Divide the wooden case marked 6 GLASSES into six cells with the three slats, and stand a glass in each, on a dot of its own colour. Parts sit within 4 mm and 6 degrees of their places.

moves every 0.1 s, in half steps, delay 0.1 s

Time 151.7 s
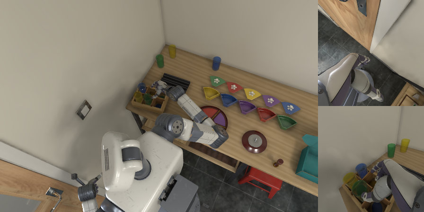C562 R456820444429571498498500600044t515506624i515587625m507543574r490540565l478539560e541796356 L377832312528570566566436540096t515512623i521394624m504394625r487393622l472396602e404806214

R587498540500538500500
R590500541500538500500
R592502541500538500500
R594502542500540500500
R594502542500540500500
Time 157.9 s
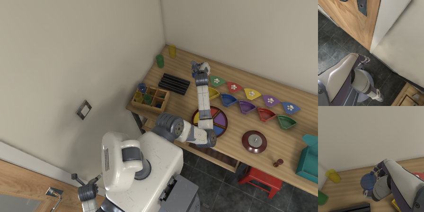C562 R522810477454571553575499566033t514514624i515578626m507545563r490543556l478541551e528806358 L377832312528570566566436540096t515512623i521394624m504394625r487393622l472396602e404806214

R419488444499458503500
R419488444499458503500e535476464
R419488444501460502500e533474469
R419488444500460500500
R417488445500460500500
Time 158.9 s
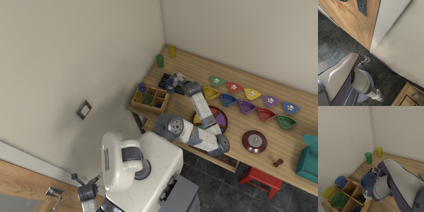C562 R480805447430571510514500599033t514514624i515578626m507545563r490543556l478541551e541796345 L377832312528570566566436540096t515512623i521394624m504394625r487393622l472396602e404806214

R421488448500462500500
R427488452500464500500
R442492463500472500500
R462494474501480502500
R480496487
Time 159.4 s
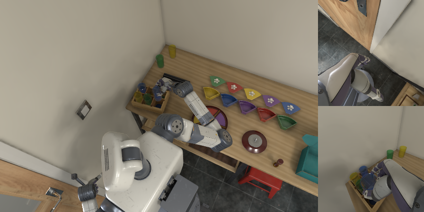C562 R462803435431571489485500599033t514514624i515578626m507545563r490543556l478541551e545793350 L377832312528570566566436540096t515512623i521394624m504394625r487393622l472396602e404806214

hold
hold
hold
R500516500
R500536500
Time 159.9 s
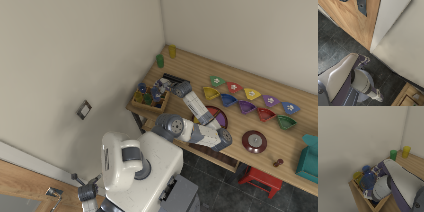C562 R460802433430571488482500598033t514514624i515578626m507545563r490543556l478541551e545793351 L377832312528570566566436540096t515512623i521394624m504394625r487393622l472396602e404806214

R502554499
R502562499
R500570500
R500570500
R500568500
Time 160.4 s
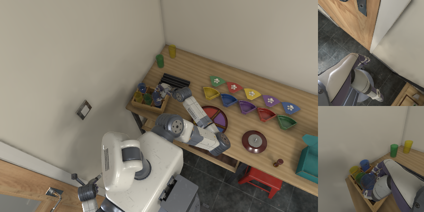C562 R460817433430571488482500598033t514514624i515578626m507545563r490543556l478541551e542796346 L377832312528570566566436540096t515512623i521394624m504394625r487393622l472396602e404806214

R502560499
R501544497
R499530498
R500514500
hold
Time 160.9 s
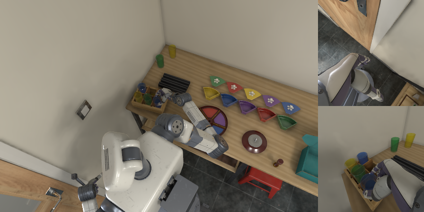C562 R460829433430571488482500598033t514514624i515578626m507545563r490543556l478541551e540798344 L377832312528570566566436540096t515512623i521394624m504394625r487393622l472396602e404806214

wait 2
Rt501512499i502488498
Rt500504500i500496500
Rt500499500i500501500
Rt500497500i499503500
Rt500495500i500505500
Rt500492500i500509500m500499505r500498504l500500503
Rt500495500i500507500m500498507r500499503l500499503
